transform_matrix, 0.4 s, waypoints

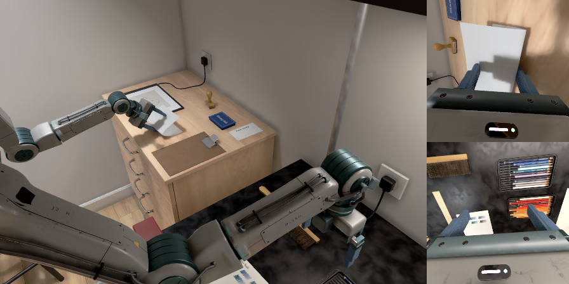R 685 -464 160, 0 0 -100, 0 -100 0, 110. L 637 388 45, 69 7 -72, -72 -7 -69, 66. Camera 275 -703 769, 40 69 -60, 85 -53 -5
right matrix: 1.000 0.000 -0.003 0.685 0.000 -1.000 0.000 -0.464 -0.003 0.000 -1.000 0.160; gripper: 0.110
left matrix: 0.097 -0.719 0.688 0.637 -0.995 -0.069 0.068 0.388 -0.001 -0.692 -0.722 0.045; gripper: 0.066

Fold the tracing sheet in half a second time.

right matrix: 1.000 0.000 -0.001 0.685 0.000 -1.000 -0.001 -0.464 -0.001 0.001 -1.000 0.160
left matrix: 0.157 -0.854 0.496 0.596 -0.988 -0.136 0.079 0.386 0.000 -0.502 -0.865 0.053; gripper: 0.106
